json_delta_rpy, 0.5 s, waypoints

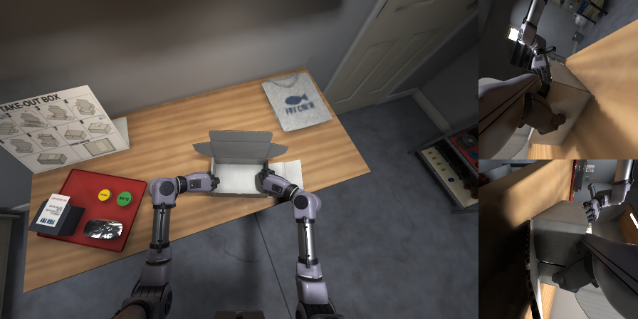R 457 -121 42, 84 9 -54, -6 100 7, 0, tips 13 40 123, 21 51 126, 5 52 125, -12 43 55, -28 41 51. L 419 116 43, 48 -29 -83, 17 96 -24, 4, tips 15 -38 123, 21 -57 124, 5 -56 125, -12 -44 56, -28 -40 51. Base. Head 0 69. Camera 217 0 809, 36 0 -93, 0 -100 0

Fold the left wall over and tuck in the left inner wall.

{"right": {"position": {"x": -1.9, "y": -0.5, "z": -7.5}, "rotation": {"roll": -0.2, "pitch": -2.0, "yaw": 0.4}, "thumb": {"thumb_x": 6.8, "thumb_y": 30.3, "thumb_z": -15.2}, "index": {"index_x": -1.9, "index_y": -19.5, "index_z": -9.0}, "middle": {"middle_x": 0.0, "middle_y": -13.9, "middle_z": -8.9}, "ring": {"ring_x": 0.2, "ring_y": -0.8, "ring_z": 0.5}, "little": {"little_x": 0.3, "little_y": -0.4, "little_z": 0.0}}, "left": {"position": {"x": -6.0, "y": 1.3, "z": -20.6}, "rotation": {"roll": 3.3, "pitch": 0.3, "yaw": 1.8}, "grip": 0.00, "thumb": {"thumb_x": 4.8, "thumb_y": -30.1, "thumb_z": -15.0}, "index": {"index_x": -1.0, "index_y": 13.0, "index_z": -5.0}, "middle": {"middle_x": 0.0, "middle_y": 15.4, "middle_z": -8.1}, "ring": {"ring_x": 0.0, "ring_y": 0.3, "ring_z": 0.5}, "little": {"little_x": 0.2, "little_y": -0.3, "little_z": 0.6}}, "head": {"pan": 0.1, "tilt": 0.0}}
